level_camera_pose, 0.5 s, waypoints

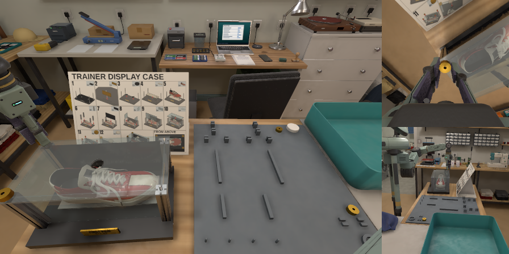R -399 333 338, 1 100 0, 86 -1 -51, 24. Base. Head -29 41. Camera 534, 0 66 75, 100 0 0
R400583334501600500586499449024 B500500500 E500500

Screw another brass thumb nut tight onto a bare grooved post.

R400585334501600500586499449014
